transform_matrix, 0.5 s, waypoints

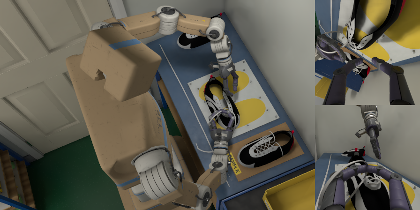R 387 15 98, 47 88 8, 87 -48 10, 0, tips 0 -7 131, 0 4 131. L 464 71 114, 2 -56 -83, 77 54 -35, 20, tips 0 18 146, 0 -18 146. Base. Camera 51 -580 1660, 5 43 -90, 92 -37 -12
right matrix: -0.131 0.872 0.471 0.387 -0.023 -0.477 0.878 0.015 0.991 0.105 0.082 0.098; gripper: 0.000; thumb: 0.000 -0.007 0.131; index: 0.000 0.004 0.131
left matrix: -0.641 0.767 0.018 0.464 0.628 0.538 -0.563 0.071 -0.442 -0.350 -0.826 0.114; gripper: 0.020; thumb: 0.000 0.018 0.146; index: 0.000 -0.018 0.146
base: 0.000 0.000 0.000

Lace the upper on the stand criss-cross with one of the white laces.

right matrix: -0.247 0.861 0.445 0.388 0.080 -0.440 0.895 0.024 0.966 0.256 0.040 0.076; thumb: 0.000 -0.002 0.127; index: 0.000 -0.005 0.125
left matrix: -0.641 0.767 0.018 0.464 0.628 0.538 -0.563 0.071 -0.441 -0.350 -0.826 0.114; index: 0.000 -0.019 0.147
